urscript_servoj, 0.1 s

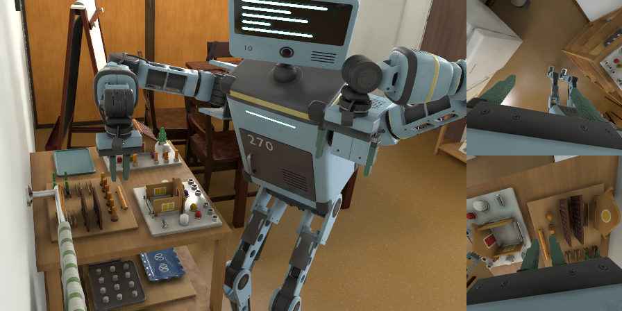R joints 131 42 -99 96 100 -90 -7, 531 -229 131, 1 -1 -100, 86 -51 1, 21. L joints 23 126 35 126 -44 90 -132, 316 295 289, 0 0 -100, 0 -100 0, 110. Torso joints 416. Base. Camera 1252 622 740, -75 -51 -43, -59 80 8
servoj([2.2801, 0.7371, -1.7279, 1.6722, 1.7518, -1.5707, -0.1202]) # right
rq_move(207) # right
servoj([0.4000, 2.2033, 0.6058, 2.1977, -0.7607, 1.5637, -2.2996]) # left
rq_move(0) # left
set_torso([0.416])
set_base([0.000, 0.000, 0.0000])

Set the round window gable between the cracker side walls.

servoj([2.2475, 0.6759, -1.7220, 1.4003, 1.7196, -1.5847, -0.3312]) # right
servoj([0.4014, 2.2039, 0.6067, 2.1962, -0.7592, 1.5656, -2.3000]) # left
set_base([0.000, 0.000, -0.0002])
